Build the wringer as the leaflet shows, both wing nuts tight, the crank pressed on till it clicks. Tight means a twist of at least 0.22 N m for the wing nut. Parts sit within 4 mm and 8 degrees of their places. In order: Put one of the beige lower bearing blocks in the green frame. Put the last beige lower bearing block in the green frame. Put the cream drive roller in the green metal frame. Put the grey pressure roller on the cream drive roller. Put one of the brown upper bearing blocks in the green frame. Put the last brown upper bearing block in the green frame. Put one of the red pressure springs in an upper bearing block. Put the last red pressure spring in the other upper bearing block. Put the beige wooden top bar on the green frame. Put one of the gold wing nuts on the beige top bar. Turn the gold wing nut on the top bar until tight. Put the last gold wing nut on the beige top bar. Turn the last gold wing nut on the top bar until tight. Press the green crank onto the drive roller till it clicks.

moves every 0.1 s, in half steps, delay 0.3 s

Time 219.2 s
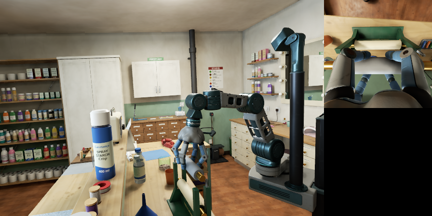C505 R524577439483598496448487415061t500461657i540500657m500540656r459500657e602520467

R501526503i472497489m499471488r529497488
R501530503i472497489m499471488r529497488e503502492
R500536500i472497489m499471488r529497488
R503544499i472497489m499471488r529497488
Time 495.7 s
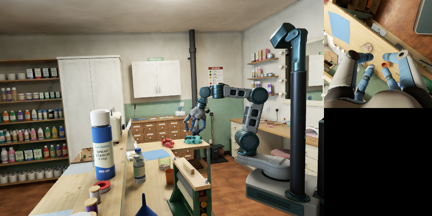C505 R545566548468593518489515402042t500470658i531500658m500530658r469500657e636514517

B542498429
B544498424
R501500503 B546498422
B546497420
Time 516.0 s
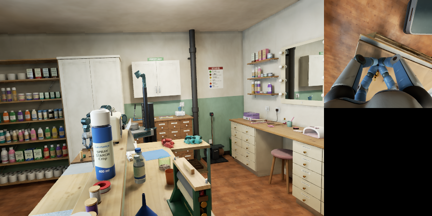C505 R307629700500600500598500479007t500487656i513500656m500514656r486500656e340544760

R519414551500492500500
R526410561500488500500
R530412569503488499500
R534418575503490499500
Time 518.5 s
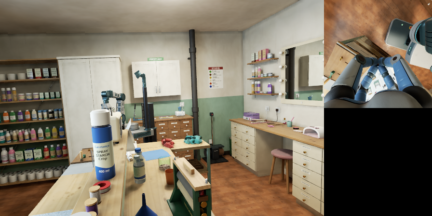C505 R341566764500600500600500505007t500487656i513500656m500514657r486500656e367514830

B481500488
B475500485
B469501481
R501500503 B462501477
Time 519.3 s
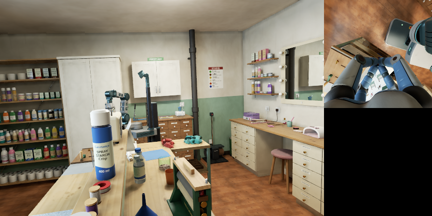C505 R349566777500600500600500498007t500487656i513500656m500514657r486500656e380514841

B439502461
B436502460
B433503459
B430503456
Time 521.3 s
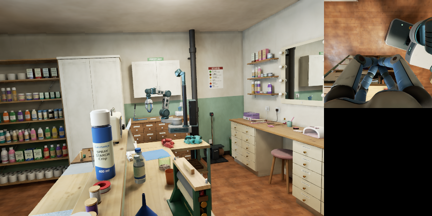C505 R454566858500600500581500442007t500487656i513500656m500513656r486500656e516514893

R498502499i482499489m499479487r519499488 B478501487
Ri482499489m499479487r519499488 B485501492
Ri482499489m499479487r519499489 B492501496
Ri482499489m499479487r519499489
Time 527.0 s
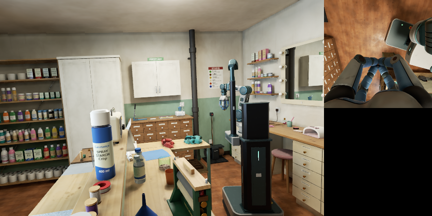C505 R685567805500600500445500417007t500487656i513500656m500514656r486500656e721514748

Ri482498489m498479487r519498489 B442503451
Rt499513493i482498489m498479487r519498488 B444503453
R499500502t499513493i482498489m498479487r519498488 B447502457
Rt499513493i482498489m498479487r519498488 B450502460
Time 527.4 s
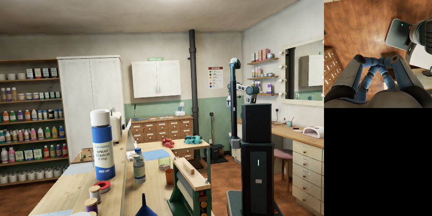C505 R698566780500600500432500427007t500487656i513500656m500514656r486500656e725514717

Ri482498489m498479487r519498488 B453502461
Ri482497489m498479487r519498489 B456502463
Ri482497489m498479487r519498489 B459501467
Ri482497489m498479487r519497489 B462501471
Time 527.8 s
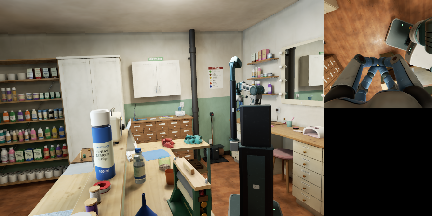C505 R706566757500600500422500438007t500487656i513500656m500514656r486500656e723514691

Rt499513493i482497489m498479487r520497488 B465501473
R500500500t499513493i482497489m498479487r520497488 B469501475
Ri482497489m498479487r520497488 B473500479
Ri482497489m498479487r520497488 B477500482
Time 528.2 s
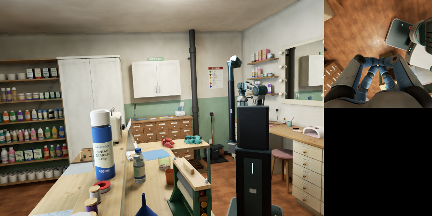C505 R709566740500600500416500446007t500487656i513500656m500514656r486500656e719514671

R497500501i482497489m498479487r520497488 B481500484
Ri482497489m498479487r520497488 B484500486
Ri482497489m498479487r520497488 B488500489
Ri482497489m498479487r520497488 B492500492
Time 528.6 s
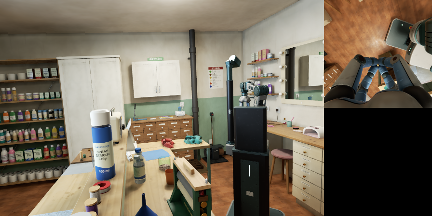C505 R710566728500600500412500452007t500487656i513500656m500514656r486500656e716514658

Ri482497489m498479487r520497488 B496500495
Ri482497489m498479487r520497488
Ri482497489m498479487r520497488
Ri482497489m498479487r520497488
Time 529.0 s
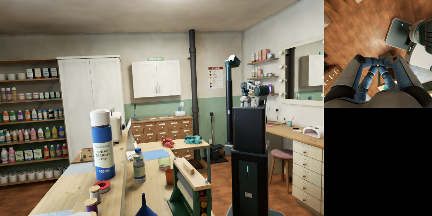C505 R710566723500600500411500454007t500487656i513500656m500514656r486500656e713514653

Ri482497489m498479487r520497488
Ri482497489m498479487r520497488
Ri482497489m498479487r520497488
Ri482497489m498479487r520497488
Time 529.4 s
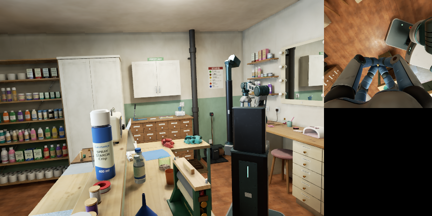C505 R710566723500600500411500455007t500487656i513500656m500514656r486500656e713514652

Ri482497489m498479487r520497488
Ri482497489m498479487r520497488
Ri482497489m498479487r520497488
Ri482497489m497479487r520497488
Ri482497489m497479487r520497488 B496500504
Ri482497489m497479487r520497488 B489500512
Ri482497489m497479487r520497488 B482500522
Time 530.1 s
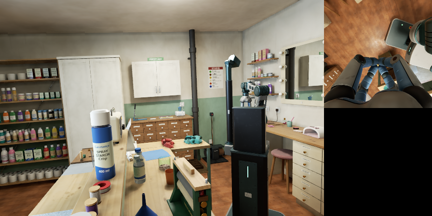C505 R710566723500600500411500455007t500487656i513500656m500514656r486500656e713514652

Rt499512494i482497489m497479487r520497488 B475499532
R498500499t499512494i482497489m497479487r520497488 B467499540
Rt499513493i482497489m497479487r520497488 B460498546
R497498497t499513493i482497489m497479487r520497488 B454498553
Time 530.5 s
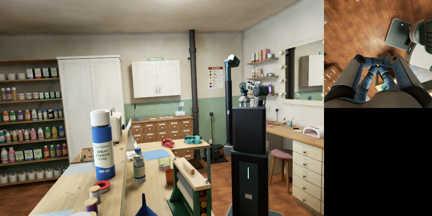C505 R704567720500600500413500451007t500487656i513500656m500514656r486500656e710514650

Rt499513493i482497489m497479487r520497488 B449497559
Rt499513493i482497489m497479487r520497488 B444496564
Rt499513493i482497489m497479487r520497488 B439496569
Rt499513493i482497489m497479487r520497488 B435495572
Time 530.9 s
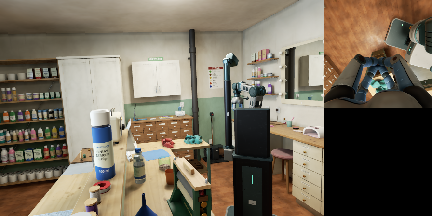C505 R680567707500600500420500440007t500487657i513500656m500514656r487500656e698514639

R501498498t499513493i482497489m497479487r520497488 B432495575
Rt499513493i482497489m497479487r520497488 B430494577
Rt499513493i482497489m497479487r520497488 B429494577
Rt499513493i482497489m497479487r520497488 B428494577
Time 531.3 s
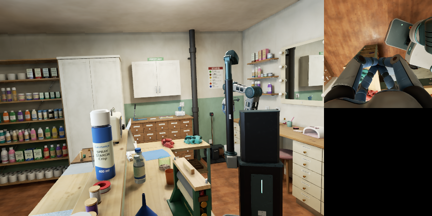C505 R648567681500600500435500424007t500487657i513500656m500514656r487500656e681514620

Rt499513493i482497489m497479487r520497488 B428494576
Rt499513493i482497489m497479487r520497488 B430494575
Rt499513493i482497489m497479487r520497488 B432495573
Rt499513493i482497489m497479487r520497488 B435495569
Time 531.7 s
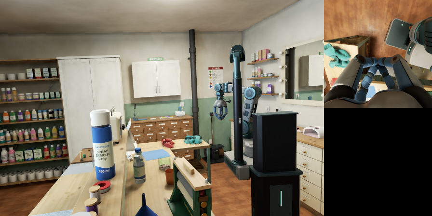C505 R620566645500600500455500411007t500487657i513500656m500514656r487500656e666514593

Rt499513493i482497489m497479487r520497488 B438495566
Rt499513493i482497489m497479487r520497488 B443496561
Rt499513493i482497489m497479487r520497488 B448496554
Rt499513493i482497489m497479487r520497488 B453497549
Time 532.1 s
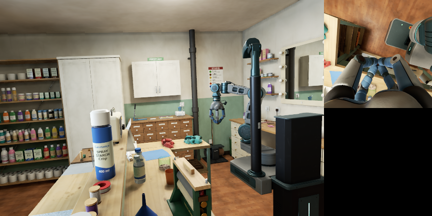C505 R603566605500600500476500403007t500487657i513500656m500514656r487500656e659514565

Rt499513493i482497489m497479487r520497488 B459497543
R501500503t499513493i482497489m497479487r520497488 B466498535
Rt499513493i482497489m497479487r520497488 B473498527
Rt499513493i482497489m497479487r520497488 B481499518
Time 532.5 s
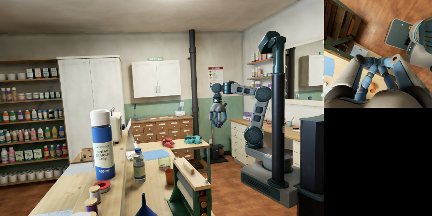C505 R596566573500600500493500400007t500487657i513500656m500514656r487500656e658514542

Rt499513493i482497489m497479487r520497488 B488499510
Rt499513493i482497489m497479487r520497488
Rt499513493i482497489m497479487r520497488
Rt499513493i482497489m497479487r520497488
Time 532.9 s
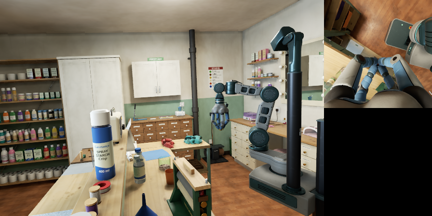C505 R595566558500600500501500400007t500487657i513500656m500514656r487500656e659514530

R500500500t499513493i482497489m497479487r520497488
Rt499513493i482497489m497479487r520497488
Rt499513493i482497489m497479487r520497488
Rt499513493i482497489m497479487r520497488
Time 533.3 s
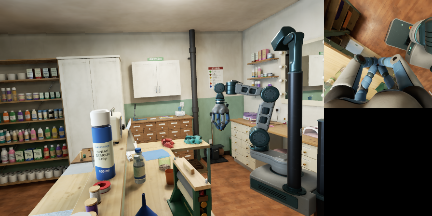C505 R595566558500600500501500400007t500487657i513500656m500514656r487500656e660514529

Rt499513493i482497489m497479487r520497488
Rt499513493i482497489m497479487r520497488
Rt499513493i482497490m497479487r520497488
Rt499513493i482497490m497479487r520497488
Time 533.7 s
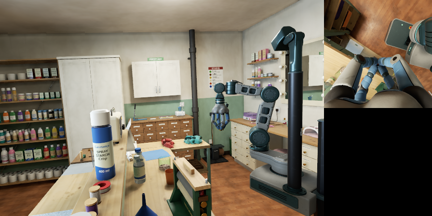C505 R595566557500600500501500400007t500487657i513500656m500514656r487500656e660514529

Rt499513493i482497490m497479487r520497488 B502500504
Rt499513493i482497489m497479487r520497488 B509500516
Rt499513493i482496489m497479487r520497488 B519501534
Rt499513493i482496489m497479487r520497488 B527501554
R496502501t499513493i482496489m497479487r520497488 B533502568
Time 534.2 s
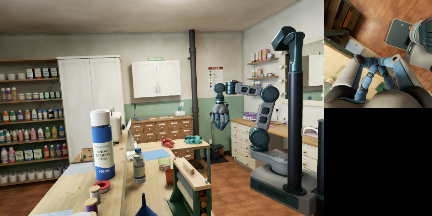C505 R595566557500600500501500400007t500487657i513500656m500514656r487500656e660514529

R497500497t499513493i482496489m497479487r520497488 B537503576
Rt499513493i482496489m497479487r520496488 B537504577
Rt499513493i482496489m497479487r520496488 B535504571
Rt499513493i482496489m497479487r520496488 B530503559
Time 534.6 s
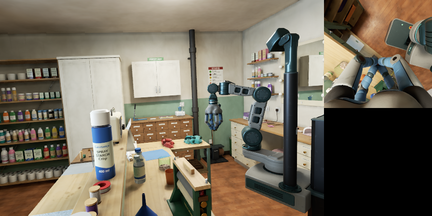C505 R581566557500600500513500401007t500487657i513500656m500514656r487500656e649514536

Rt499513493i482496489m497479487r520496488 B523502543
Rt499513493i482496489m497479487r520496488 B513502525
R504498499t499513493i482496489m497479487r520496488
R506498502t499513493i482496489m497479487r520496488
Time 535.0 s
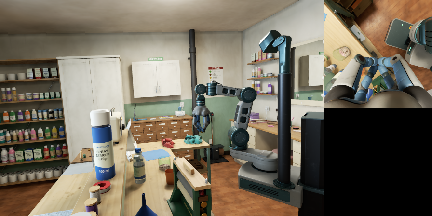C505 R560567550500600500533500405007t500487657i513500656m500514656r487500656e631514543

Rt499513493i482496489m497479487r520496488
Rt499513493i482496489m497479487r520496488
Rt499513493i482496489m497479487r520496488
Rt499513493i482496489m497479487r520496488
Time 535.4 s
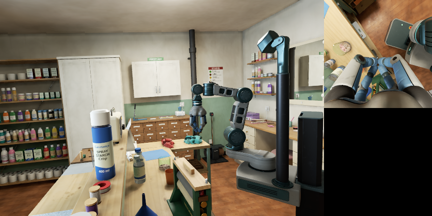C505 R556566547500600500537500407007t500487657i513500656m500514656r487500656e627514544

Rt499513493i482496489m497479487r520496488
Rt499513493i482496489m497479487r520496488
Rt499513493i482496489m497479487r520496488
Rt499513493i482496489m497479487r520496488
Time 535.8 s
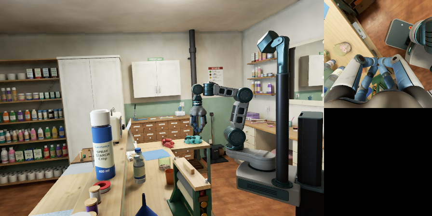C505 R556566548500600500537500407007t500487657i513500656m500514656r487500656e627514544

Rt499513493i482496489m497479487r520496488 B500500500
R491500495t499513493i482496489m497479487r520496488
R480500489t499513493i482496489m497479487r520496488
R463500479500502500500t499513493i482496489m497479487r520496488
R448502468t499513493i482496489m497479487r520496488
R431502454500502500500t499513493i483496489m497480487r520496488
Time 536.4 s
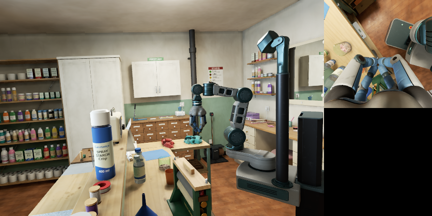C505 R555566547500600500537500407007t500487657i513500656m500514656r487500656e626514544

R420502444500504500500t499513493i483496489m497480487r520496488
R418504437t499513493i483496489m497480487r520496488
R422504430499504502500t499513493i483496490m497480488r520496488
R426502425t499513493i483496490m497480488r520496488
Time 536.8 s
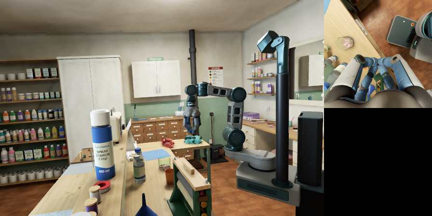C505 R543567540500600500535500406007t500487657i513500656m500513656r487500656e616513542

R432502420499504502500t499513493i483496490m497480488r520496488
R440504415t499513493i483496490m497480488r520496488
R452502410499504502500t499513493i483496490m497480488r520496488
R466502406501504503500t499513493i483496490m497480488r520496488
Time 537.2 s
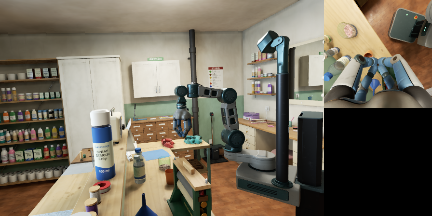C505 R526567524500600500533500405007t500487657i513500656m500513656r487500656e599513536

R475502403502504501500t499513493i483496490m497480488r520496488
R483504399500504500500t499513493i483496490m497480488r520496488
R488504397500504500500t499513493i483496490m497480488r520496488
R488504397499504502500t499513493i483496490m497480488r520496488
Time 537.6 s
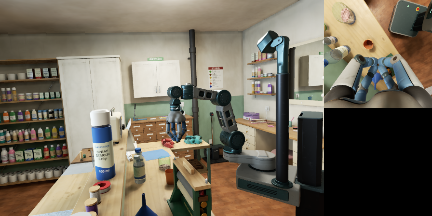C505 R517568505500600500530500405007t500487657i513500656m500513656r487500656e586515526

R483504399499506502500t499513493i483496490m497480488r520496488
R484504410t499513493i483496490m497480488r520496488
R488504422498504499500t499513493i483496490m497480488r520496488
R493502445t499513493i483496490m497480488r520496488
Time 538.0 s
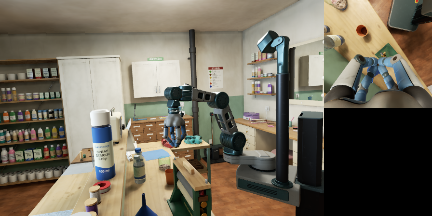C505 R514569484500600501527501404007t500487657i513500656m500513656r487500656e579518514

R496500467499502502500t499513493i483496490m497480488r520496488
R498500487t499513493i483496490m497480488r520496488
R501500496t499513493i483496490m497480488r520496488
Rt499513493i483496490m497480488r520496488
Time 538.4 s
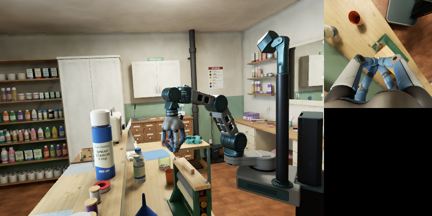C505 R511569469501600500524500403007t500487657i513500656m500513656r487500656e573521503

Rt499513493i483496490m497480488r520496488
Rt499513493i483496490m497480488r520496488
R499500502t499513493i483496490m497480488r520496488
R500504500t499513493i483496490m497480488r520496488
R500510500t499513493i483496490m497480488r520496488
